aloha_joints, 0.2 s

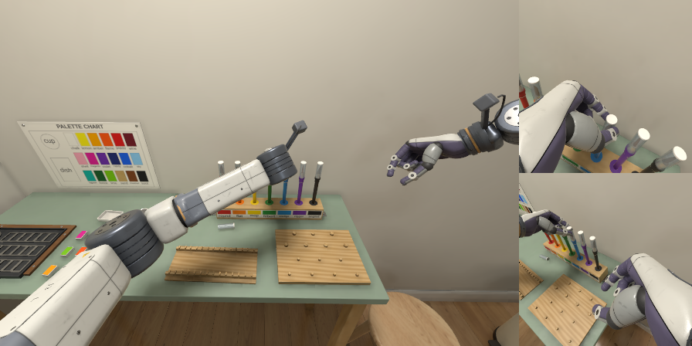R joints 72 60 -46 76 108 -82 11, 583 -333 263, -25 57 -79, 95 31 -8, 13, tips 15 27 125, 15 67 126, 6 43 74, -10 40 66, -21 39 59. L joints 73 6 -67 78 17 -77 122, 725 -75 202, 51 -54 -67, -75 -66 -3, 4, tips 19 -34 124, 16 -61 125, 7 -45 63, -10 -43 56, -22 -42 51. Torso joints 626. Base. Camera 137 1 558, 84 1 -54, 1 -100 0
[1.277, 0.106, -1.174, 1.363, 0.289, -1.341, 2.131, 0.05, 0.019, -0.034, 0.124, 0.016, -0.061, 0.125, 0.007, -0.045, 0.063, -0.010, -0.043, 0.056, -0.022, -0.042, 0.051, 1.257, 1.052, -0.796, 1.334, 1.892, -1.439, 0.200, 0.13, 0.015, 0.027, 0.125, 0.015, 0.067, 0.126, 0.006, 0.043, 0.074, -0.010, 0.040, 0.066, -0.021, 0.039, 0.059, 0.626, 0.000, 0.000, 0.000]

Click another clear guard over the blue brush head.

[1.277, 0.102, -1.170, 1.348, 0.304, -1.340, 2.121, 0.00, 0.017, -0.050, 0.118, 0.019, -0.044, 0.119, 0.007, -0.045, 0.063, -0.010, -0.044, 0.056, -0.022, -0.042, 0.051, 1.259, 1.048, -0.797, 1.326, 1.890, -1.441, 0.197, 0.13, 0.015, 0.027, 0.125, 0.015, 0.067, 0.126, 0.006, 0.044, 0.073, -0.010, 0.040, 0.066, -0.021, 0.039, 0.059, 0.626, 0.000, 0.000, 0.000]
